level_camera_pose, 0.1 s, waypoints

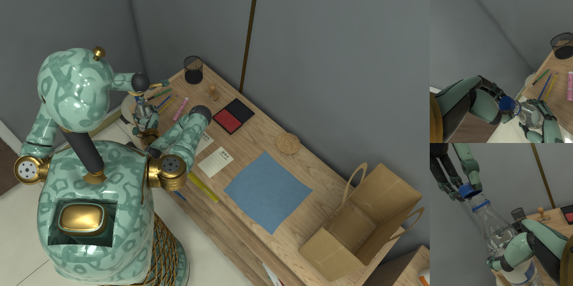R -246 1091 737, -73 26 64, 66 0 75, 41, tips 14 13 104, 18 66 105, 4 67 105. L -234 977 726, 0 100 0, 55 0 -83, 24, tips 13 -20 105, 18 -57 106, 3 -55 105. Camera 1242, 2 87 49, 100 -3 0
R439773434427526564566500575041t500500500i500500500m500500500 L441744432500600500555500417024t500500500i500500500m500500500

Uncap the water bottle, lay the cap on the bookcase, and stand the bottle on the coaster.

R439773434427526564566500575027t504531492i499482497m500487496 L441742432500600500555500417009t502482495i499514496m501504499
